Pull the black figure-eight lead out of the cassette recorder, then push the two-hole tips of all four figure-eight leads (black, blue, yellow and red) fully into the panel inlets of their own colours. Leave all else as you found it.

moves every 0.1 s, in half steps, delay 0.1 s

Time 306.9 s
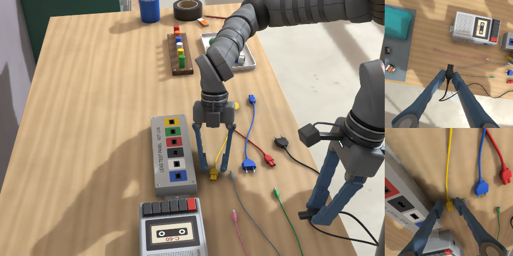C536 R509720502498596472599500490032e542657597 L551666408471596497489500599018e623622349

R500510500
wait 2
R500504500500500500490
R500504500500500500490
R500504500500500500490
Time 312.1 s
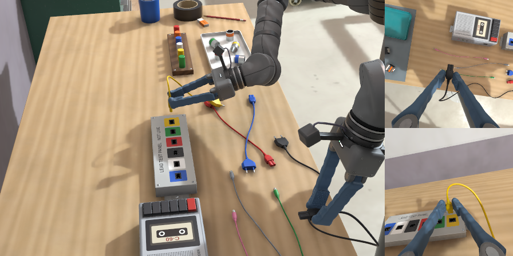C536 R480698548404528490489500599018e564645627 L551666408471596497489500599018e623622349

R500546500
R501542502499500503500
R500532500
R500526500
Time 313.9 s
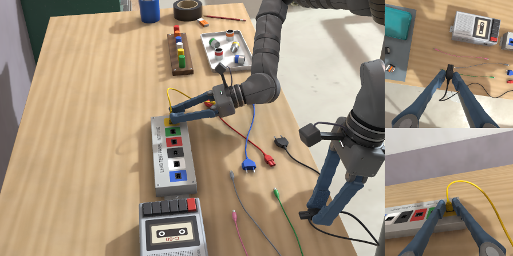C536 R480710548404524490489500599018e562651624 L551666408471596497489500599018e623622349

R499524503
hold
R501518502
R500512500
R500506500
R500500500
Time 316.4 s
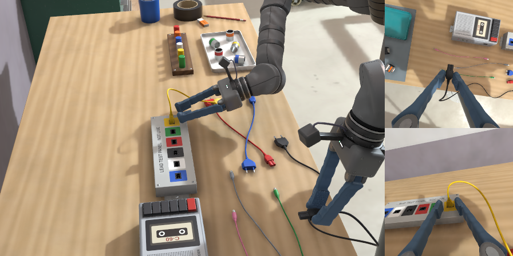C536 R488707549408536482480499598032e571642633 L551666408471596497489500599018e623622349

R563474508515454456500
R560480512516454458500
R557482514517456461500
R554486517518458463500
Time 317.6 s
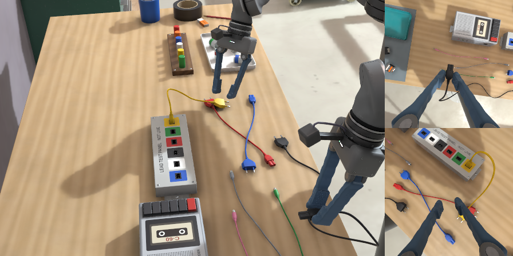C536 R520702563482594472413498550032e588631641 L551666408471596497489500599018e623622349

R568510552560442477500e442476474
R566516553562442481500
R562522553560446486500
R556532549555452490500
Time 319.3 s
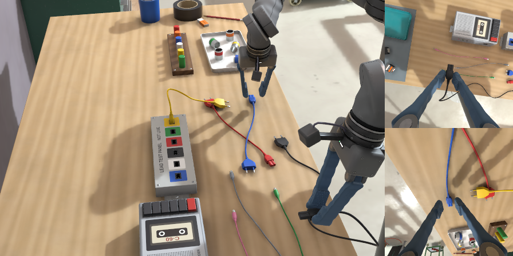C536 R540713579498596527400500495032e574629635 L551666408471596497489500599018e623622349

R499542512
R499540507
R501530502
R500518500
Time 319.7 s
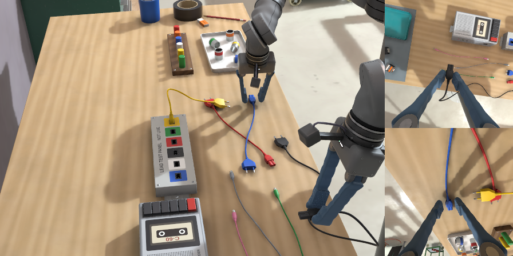C536 R540720581499596528400500495032e574632635 L551666408471596497489500599018e623622349

hold
R500506500500500500490
R500506500500500500490
R500506500500500500490
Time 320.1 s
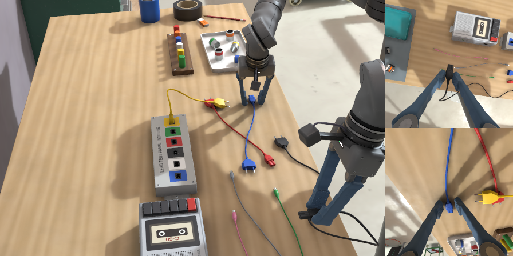C536 R540721581498596528400500494031e574632635 L551666408471596497489500599018e623622349

hold
R501504502500500500490
R501504502500500500490
R501504502500500500490
hold
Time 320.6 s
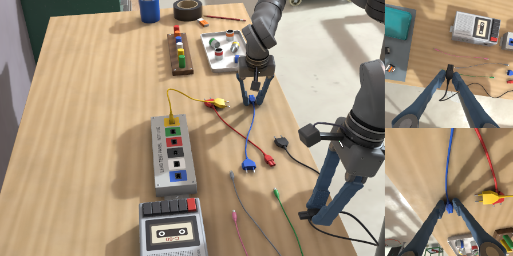C536 R540721581498596527400500494022e574632635 L551666408471596497489500599018e623622349

hold
R500504500500500500491
R500504500500500500491
R500504500500500500491
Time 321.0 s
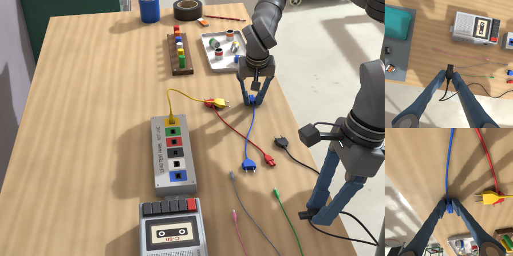C536 R540721581498596528400500494018e574632635 L551666408471596497489500599018e623622349

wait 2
R499496498
R497484495497504499500
R493460479489510501500
R486438460480520500500
R475432432466532502500
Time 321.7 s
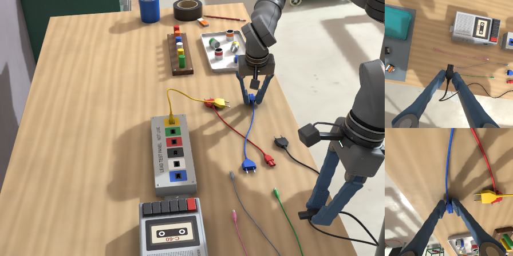C536 R539718579499597524400500498018e575630636 L551666408471596497489500599018e623622349

R465436410456542505500
R458450394449550508500
R452460386446552512500e503490501
R449470380444554517500
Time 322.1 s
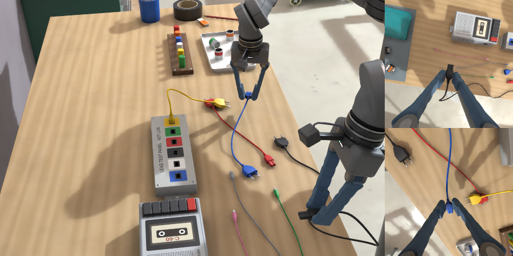C536 R533707564499600500403499523018e575628635 L551666408471596497489500599018e623622349

R446472377445554523500
R446476377446554527500
R445476380449554532500
R445478380450554536500
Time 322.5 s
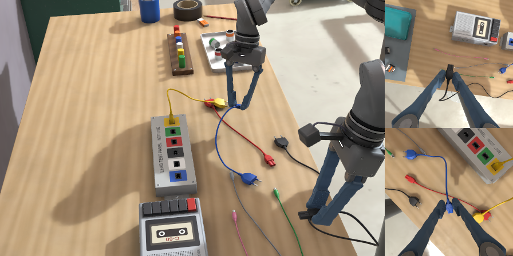C536 R524703544482595473415499553018e573629634 L551666408471596497489500599018e623622349

R446478382453554541500
R448478381456554544500
R446478382460554547500
R443476381463554550500
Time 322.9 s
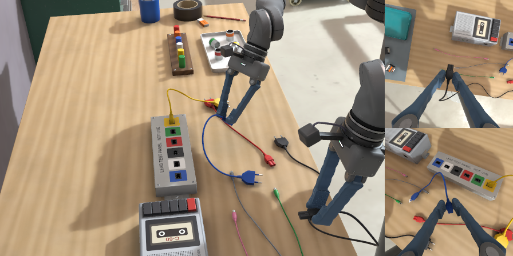C536 R515700524451578462437498577018e562633627 L551666408471596496489500599018e623622349

R440474383467554553500e371580357
R435472387471554557500
R430474391476554557500
R424480405482550552500
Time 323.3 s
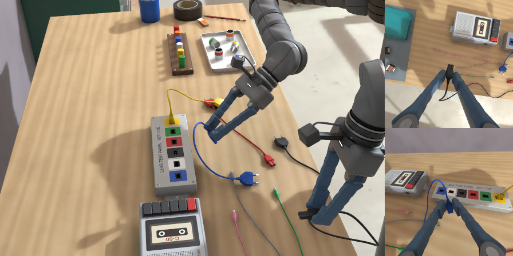C536 R504696505421553471464499593018e542648601 L551666408471596496489501599018e623622349

R419486420488542545500
R424496445493530532500
R436504466497518521500
R458512484
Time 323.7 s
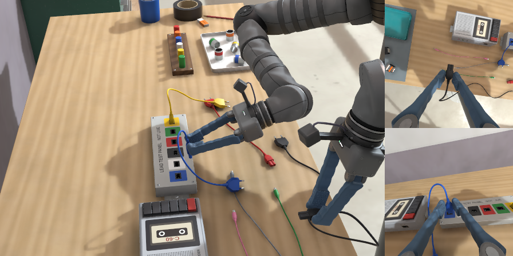C536 R490694492406531488487500599018e536661580 L551666408471596496489500599018e623622349

R477512493
R493510499
R499506498e497494499
hold
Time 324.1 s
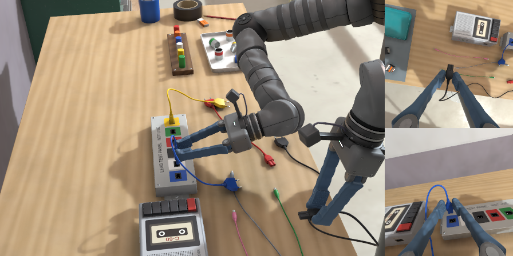C536 R486696491404528490489500599018e536662578 L551666408471596497489500599018e623622349

hold
hold
hold
hold
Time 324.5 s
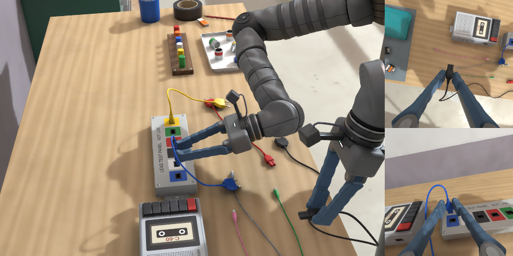C536 R486696491404528490489500599018e536661578 L551666408471596497489500599018e623622349

R500506500498500501500
R500514500499500503500
R501530502
R501542502500500504500
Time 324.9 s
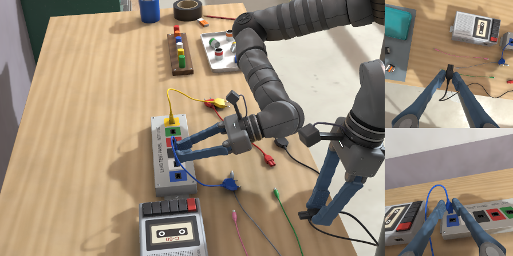C536 R486697491404527490489500599018e536662578 L551666408471596497489500599018e623622349

R500546500500500504500
R502540499
R500532500
R501526502
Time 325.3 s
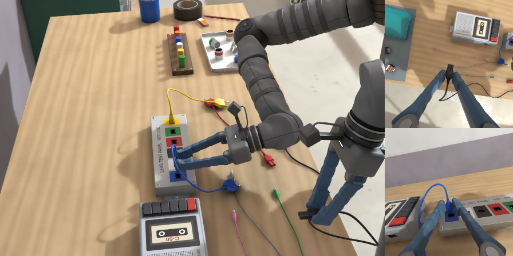C536 R486705491404525490489500599018e537666577 L551666408471596497489500599018e623622349

R500520500
R500512500
hold
R500506500
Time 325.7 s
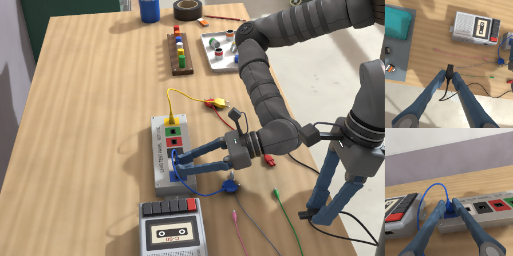C536 R486707491404525490489500599018e538667577 L551666408471596497489500599018e623622349

hold
R500504500
hold
R500504500
R500506500
R500510500
R500516500
R500524500e499504494
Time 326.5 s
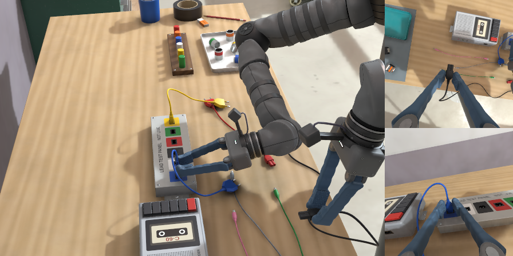C536 R486708491404524490489500599018e538667576 L551666408471596497489500599018e623622349

R500528500e500504491
R500530500
R500530500
R500530500500500496500
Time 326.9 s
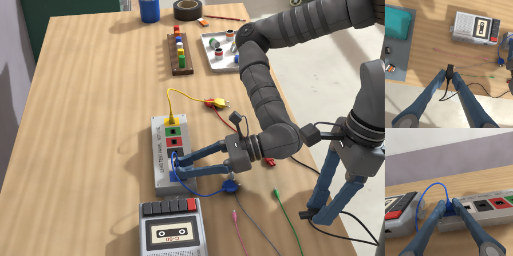C536 R486710491403523490490500599018e538668576 L551666408471596497489500599018e623622349

R500524500
hold
R500518500
R500512500
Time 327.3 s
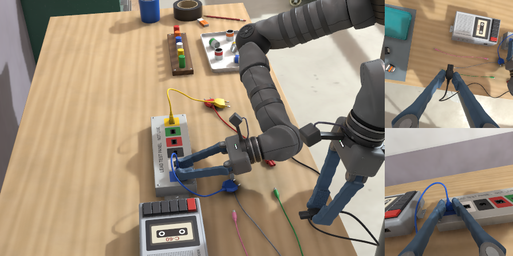C536 R486710491403523490490500599018e538668575 L551666408471596497489500599018e623622349

R500506500
R500500500
hold
R500498500
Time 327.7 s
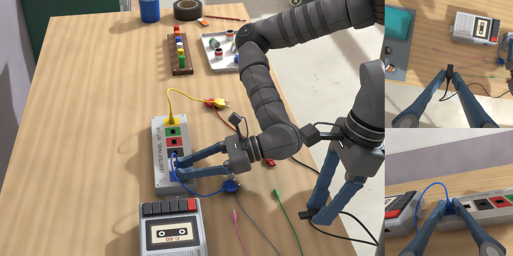C536 R486710491404524490490500599018e538668576 L551666408471596497489500599018e623622349

hold
hold
hold
R500498500500500500510
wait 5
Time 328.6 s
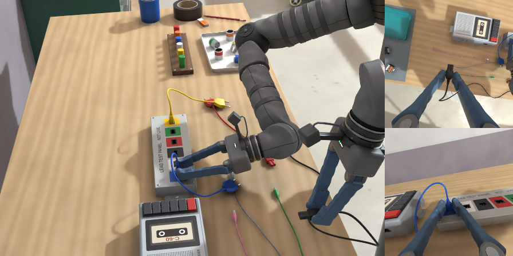C536 R486710491404525490490500599021e538668576 L551666408471596497489500599018e623622349

hold
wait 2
R504500500
R509498500e499498498
R509498500e488476488
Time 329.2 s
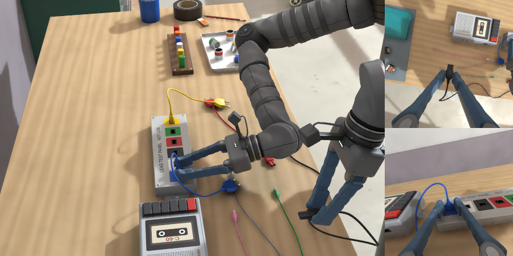C536 R487710491404525490490500599028e538668576 L551666408471596497489500599018e623622349

Re476450476
Re466430465
Re467424456
Re469420451
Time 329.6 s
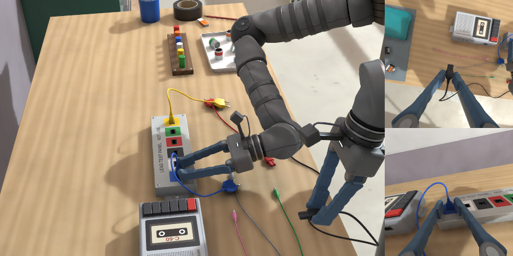C536 R488710491404524489489500599028e533658571 L551666408471596496489500599018e623622349

Re472418444
R507496501501504497504e479432450
R524488504501508493500e489460472
R541482508501516482500e497490493
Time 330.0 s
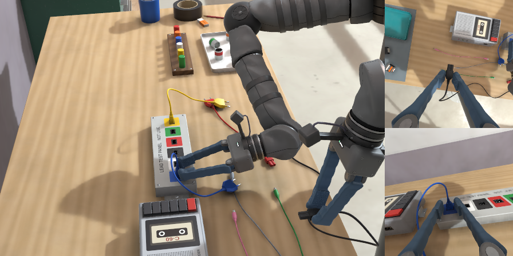C536 R489709491404525491490500600028e529646563 L551666408471596497489500599018e623622349

R555474510498526468500e501510502
R561472514499536454500e499502494
R565472516497544446500e496484482
R567474522493548442500e493460475
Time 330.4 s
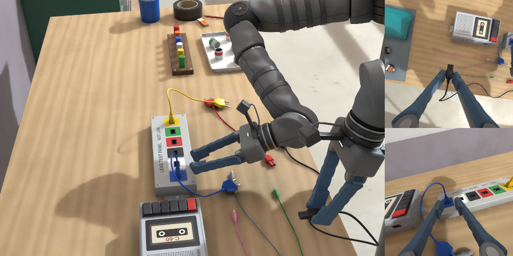C536 R499705493412547507509501600032e529646563 L551666408471596497489500599018e623622349

R570480527489550441500
R572486533484550441500
R572490537480552441500
R571494540475552441500
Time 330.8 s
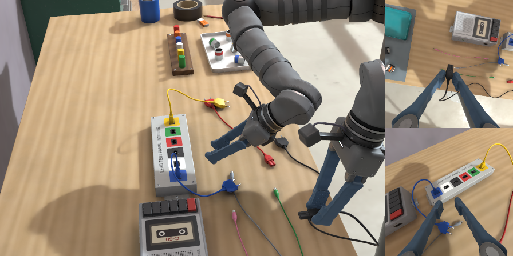C536 R511702499437574523537502593032e528636562 L551666408471596497489500599018e623622349

R571498540471552443500
R571502540468552444500
R570504538463552449500e518514597
R568506539459552453500e528532613
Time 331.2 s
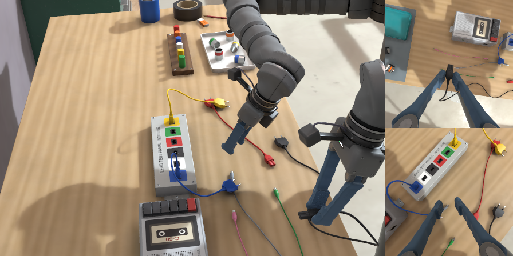C536 R523702505472593522563501577032e530633574 L551666408471596497489500599018e623622349

R568508537455552455500
R565512536452550458500
R564518534449550462500e572570638
R559526532453546469500e584574635
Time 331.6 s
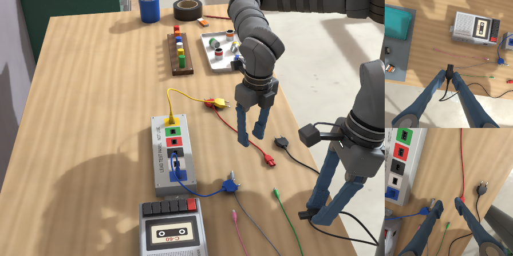C536 R534704512499600499584501555032e538642596 L551666408471596497489500599018e623622349

R551534529457540474500
R539538524466532483500
R525536517477520488500
R516528510
